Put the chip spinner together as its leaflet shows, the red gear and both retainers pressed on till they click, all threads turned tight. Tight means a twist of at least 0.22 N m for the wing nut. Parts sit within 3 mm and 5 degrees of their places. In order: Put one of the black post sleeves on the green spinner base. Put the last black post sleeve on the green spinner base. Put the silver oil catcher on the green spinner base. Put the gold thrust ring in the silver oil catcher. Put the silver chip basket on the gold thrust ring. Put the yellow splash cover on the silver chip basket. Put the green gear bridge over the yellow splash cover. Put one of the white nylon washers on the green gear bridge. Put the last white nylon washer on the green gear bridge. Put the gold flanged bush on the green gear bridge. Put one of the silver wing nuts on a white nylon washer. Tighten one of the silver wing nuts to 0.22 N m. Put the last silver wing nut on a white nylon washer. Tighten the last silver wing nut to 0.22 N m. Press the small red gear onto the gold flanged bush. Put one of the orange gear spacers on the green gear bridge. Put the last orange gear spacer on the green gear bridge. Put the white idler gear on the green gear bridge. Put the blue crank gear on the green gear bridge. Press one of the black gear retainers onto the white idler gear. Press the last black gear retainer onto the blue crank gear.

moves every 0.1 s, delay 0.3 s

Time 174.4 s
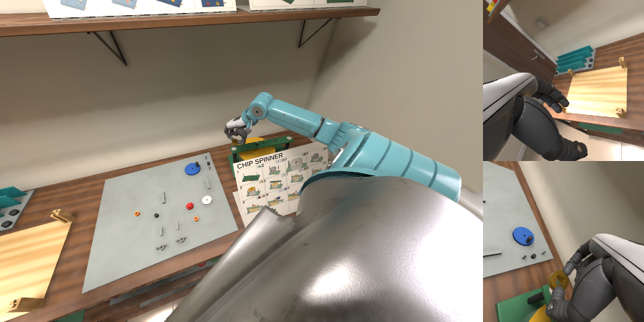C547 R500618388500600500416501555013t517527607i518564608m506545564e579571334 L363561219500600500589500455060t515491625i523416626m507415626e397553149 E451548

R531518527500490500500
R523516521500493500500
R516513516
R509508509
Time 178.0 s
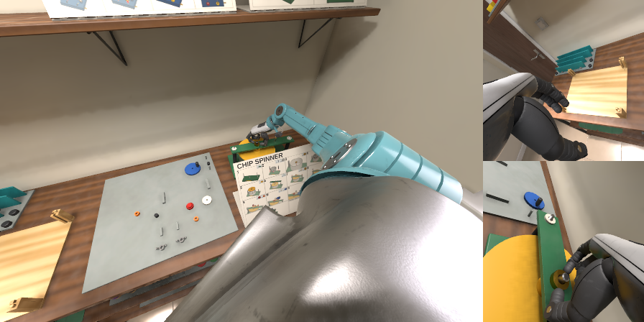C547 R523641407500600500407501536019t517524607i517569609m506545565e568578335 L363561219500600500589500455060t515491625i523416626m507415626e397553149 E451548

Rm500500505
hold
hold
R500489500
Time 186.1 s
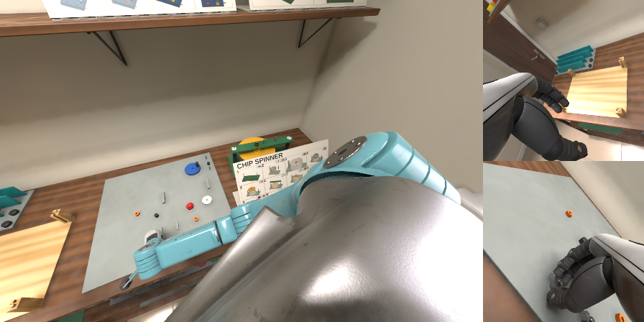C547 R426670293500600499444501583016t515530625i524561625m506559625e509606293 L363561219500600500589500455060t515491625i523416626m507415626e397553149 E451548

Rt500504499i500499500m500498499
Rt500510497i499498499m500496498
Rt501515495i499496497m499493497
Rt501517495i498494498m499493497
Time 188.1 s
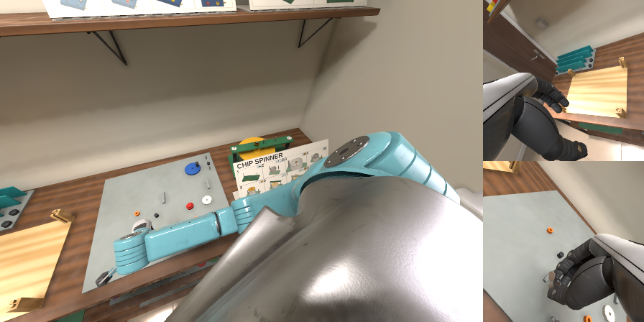C547 R426642293499600499448500586009t516533625i524558625m507555626e507603298 L363561219500600500589500455060t515491625i523416626m507415626e397553149 E451548

R507458529500503500500t499515495e494488521
R511472543500503499500
R514486552500503499500
R515495555500503500500
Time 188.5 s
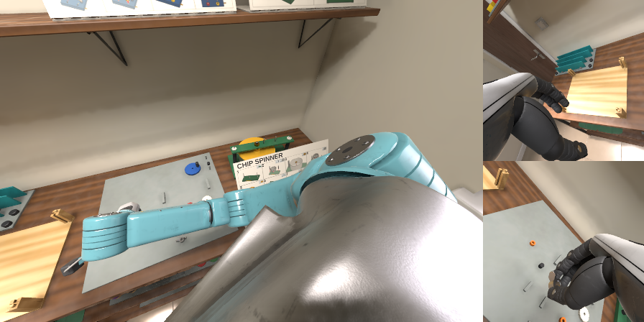C547 R427619297499600499452500588009t516533625i524558625m507555626e502599303 L363561219500600500589500455060t515491625i523416626m507415626e397553149 E451548

R518500554501503500500
R522501553501503500500
R528502550500503500500e532497525
R533502547500504500500
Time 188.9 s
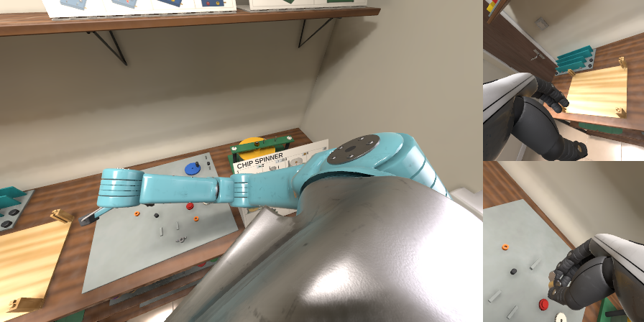C547 R433614318499600499456501590009t516533624i524558625m507555626e510597314 L363560219500600500589500455060t515491625i523416626m507415626e397553149 E451548

R537502544501504500500
R540502541501503500500
R542501539500503500500
R544501537500503499500
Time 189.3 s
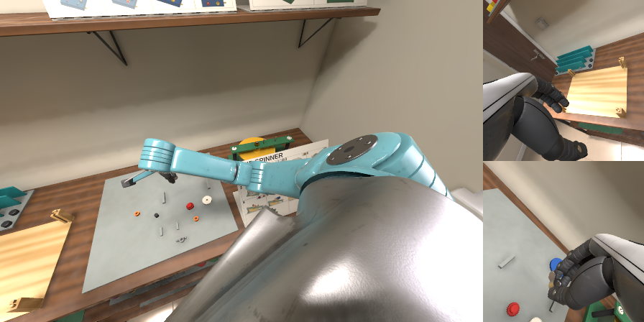C547 R445615339500600499460500592009t515533624i524558625m507555626e524596323 L363561219500600500589500455060t515491625i523416626m507415626e397553149 E451548

R545502536500503499500e546491512
R546502535500503500500
R547501533500503500500
R548502531500503500500
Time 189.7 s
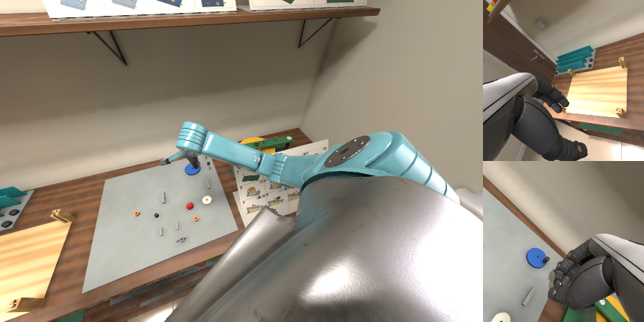C547 R463615355500600500464500593009t515533624i524558625m507555626e542594328 L363561219500600500589500455060t515491625i523416626m507415626e397553149 E451548

R549502531500503500500
R549501530500503500500
R550501529501504499500
R550502529501504499500
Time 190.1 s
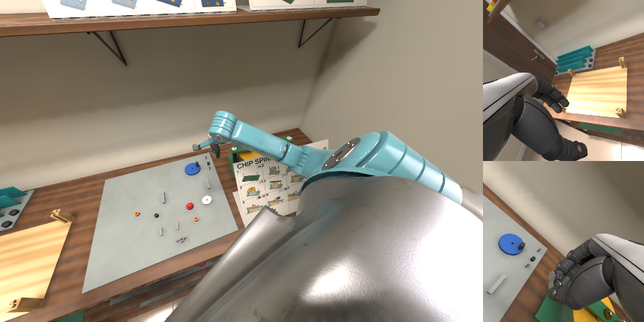C547 R482616369500600500468500595009t515533624i524558625m507555626e562589330 L363561219500600500589500455060t515491625i523416626m507415626e397553149 E451548

R550502529500503500500
R550502529500503500500
R550501528500503499500
R550501528500503499500
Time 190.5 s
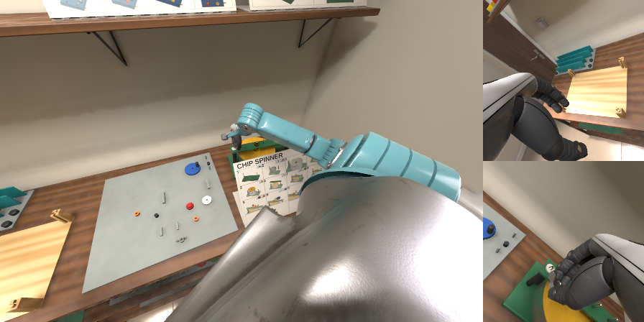C547 R503617381500600500472500596009t515533624i524558625m507555626e578581328 L363561219500600500589500455060t515491625i523416626m507415626e397553149 E451548

R550502528500503500500
R551502528500503500500
R551502528501504500500
R550502528501504499500
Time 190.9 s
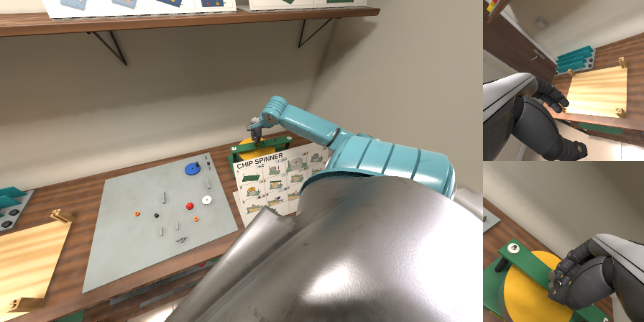C547 R524617393500600500476500597009t515533624i524558625m507555626e588575323 L363561219500600500589500455060t515491625i523416626m507415626e397553149 E451548

R550505528500503499500
R549507529500503499500e503492503
R544513527500503500500e500493505
R537519524501503500500
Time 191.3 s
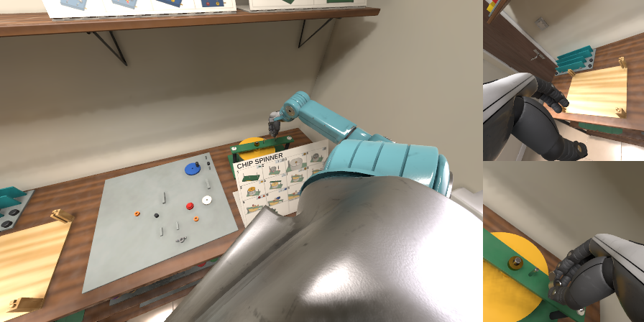C547 R545618405500600500481500598009t515533624i524558625m507555626e591574321 L363561219500600500589500455060t515491625i523416626m507415626e397553149 E451548

R528522518
R519521513
R509514507
R503506503
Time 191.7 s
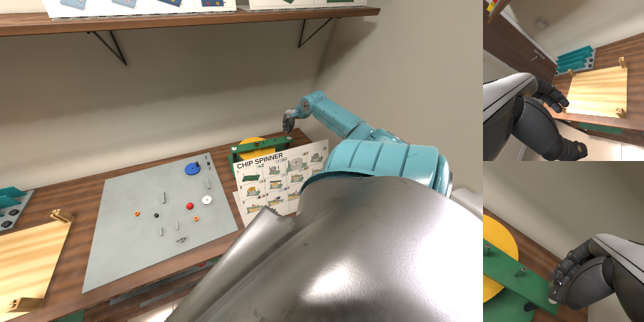C547 R563625415500600500485500599009t515533624i524558625m507555626e590572324 L363560219500600500589500455060t515491625i523416626m507415626e397553149 E451548

hold
hold
R500503500
R501506500499500500500
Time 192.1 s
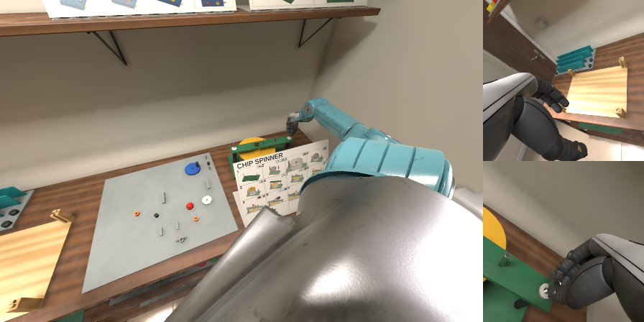C547 R566629418500600500485500599009t515533624i524558625m507555626e588573325 L363561219500600500589500455060t515491625i523416626m507415626e397553149 E451548

R501507500
R500507500
R499507500
R500507500
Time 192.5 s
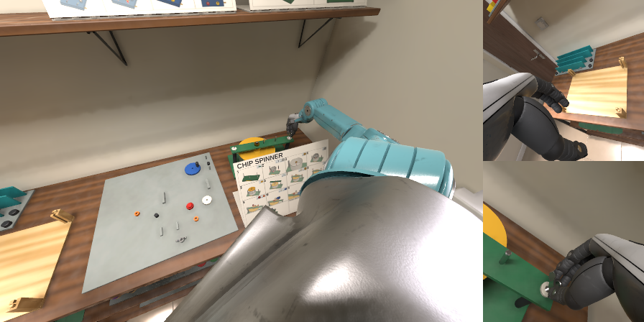C547 R567631418500600500485500599009t515533624i524558625m507555626e588573325 L363561219500600500589500455060t515491625i523416626m507415626e397553149 E451548

R500506500
R500506499t500514496m499492496
hold
hold
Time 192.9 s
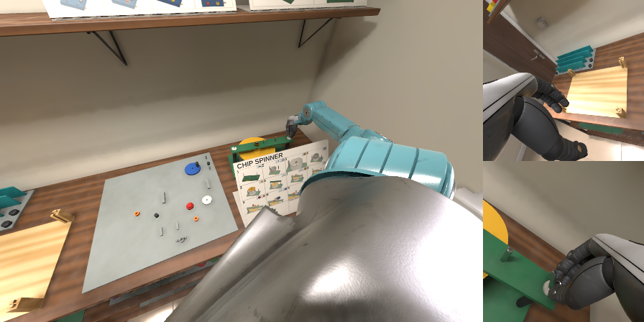C547 R567634418500600500485500599009t515533624i524558625m507556626e587574325 L363561219500600500589500455060t515491625i523416626m507415626e397553149 E451548

hold
R499503499499518500500e493513497
R500502499499537500500
R500502499500547500500
R500502499500549500500
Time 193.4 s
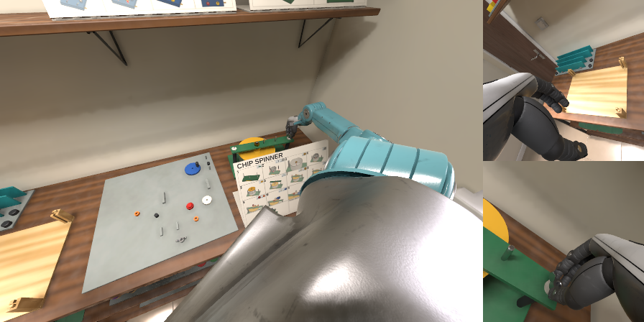C547 R567634418500600500487500599009t515533625i524558625m506556626e586576325 L363561219500600500589500455060t515491625i523416626m507415626e397553149 E451548

R500502499500550500500
R500502499500548500500t502511497i499495498m500493497
R499501499500532499500t501504499i500498499m500497499
Rt500499500i500501500m500501500
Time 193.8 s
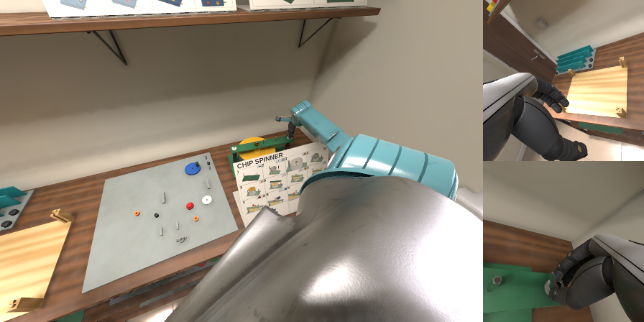C547 R567634418499600500550501587009t514533624i524557625m506556626e575582328 L363560219500600500589500455060t515491625i523416626m507415626e397553149 E451548

R499501500500503500500i500501500m500501500
Rt500498500i499502500m500502500
Rt500498500i500502500m500502500
R500501500t500495500i500505500m500506500
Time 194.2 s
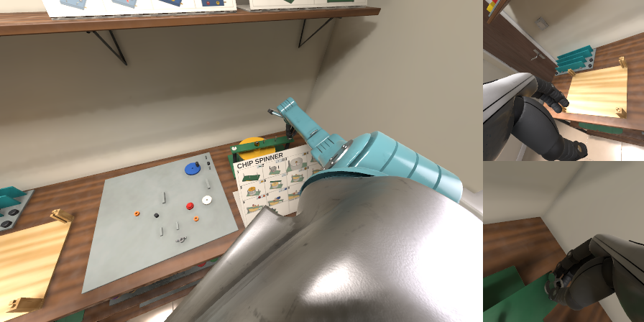C547 R567634418500600500578500563011t514532625i524558625m506557626e568583332 L363560219500600500589500455060t515491625i523416626m507415626e397553149 E451548

Rt501491500i500512500m500513499
Rt501488500i500514500m500517499
Rt501492500i500510500m500511499
hold
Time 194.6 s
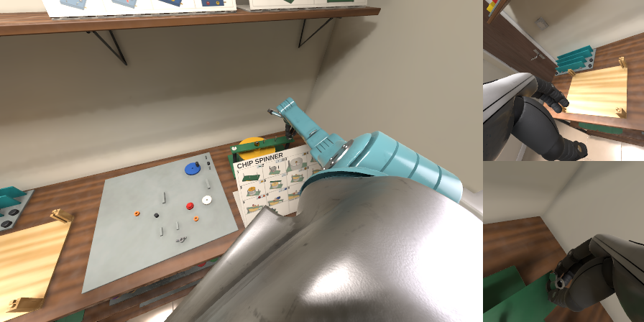C547 R567635418499600500578501562018t514529625i524562625m506562626e568583332 L363560219500600500589500455060t515491625i523416626m507415626e397553149 E451548

hold
hold
hold
R500500501
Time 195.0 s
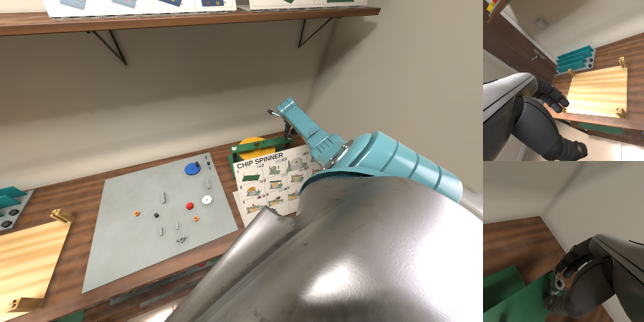C547 R567635418499600500578501562040t515519625i524574625m506575625e568583332 L363560219500600500589500455060t515491625i523416626m507415626e397553149 E451548

R499499508
R499498517
R504498520
R509499517
R514499512
R517499507
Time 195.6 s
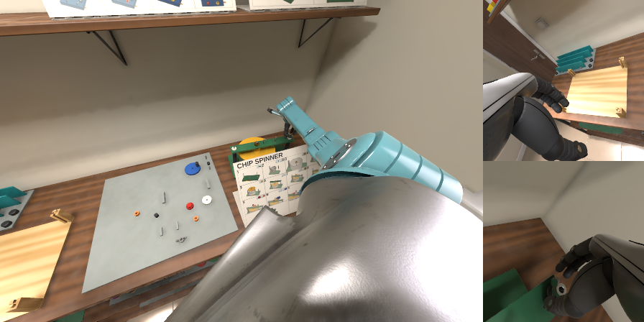C547 R566634423499600500578501562040t515519625i524574625m506575625e563580336 L363560219500600500589500455060t515491625i523416626m507415626e397553149 E451548

R518500501
R517500495t500505499
R514501488t498505499
R510501482t494506499
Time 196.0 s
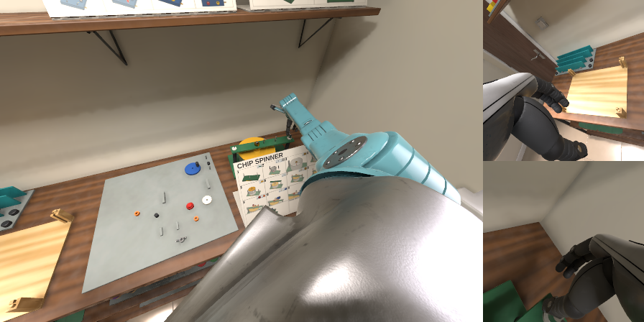C547 R572634427499600500578501562044t516516625i524574625m506575625e562577339 L363560219500600500589500455060t515491625i523416626m507415626e397553149 E451548

R502501480t493503499
R495501481t492501499
R488502486t493499500
R483502492t495496500
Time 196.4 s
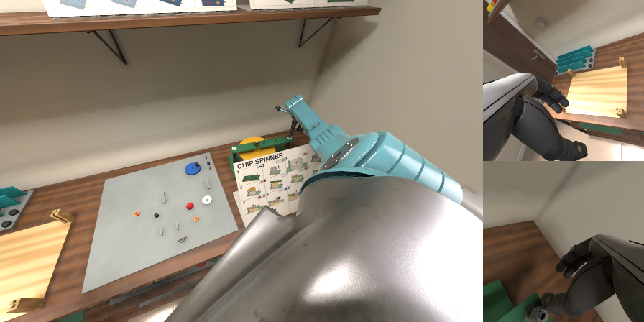C547 R576634422499600500578500562038t520522624i524574625m506575625e570580333 L363560219500600500589500455060t515491625i523416626m507415626e397553149 E451548

R482501499t498494501
R482501506t500493501
R487500512t502494501
R492500516t504495501
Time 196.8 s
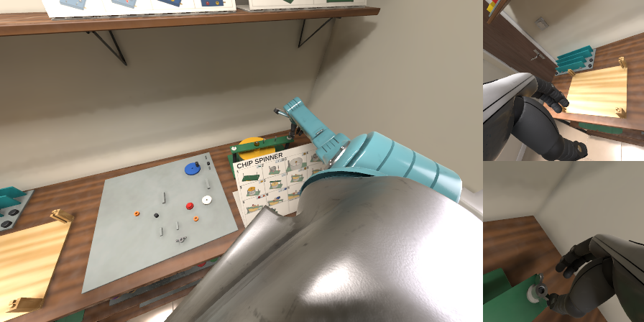C547 R572634418499600500578500562036t511524623i524574625m506575625e570583331 L363560219500600500589500455060t515491625i523416626m507415626e397553149 E451548

R500500517t505497501
R506500517t506499501
R513500513t506502500
R516500508t506504500
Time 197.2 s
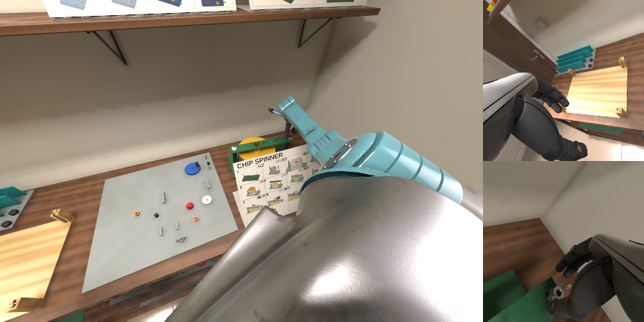C547 R567634423499600500578501563043t510516624i524574625m506575625e563580336 L363560219500600500589500455060t515491625i523416626m507415626e397553149 E451548

R518500500t504506500
R517500493t502507500
R514500487t499508499
R509501483t495507499
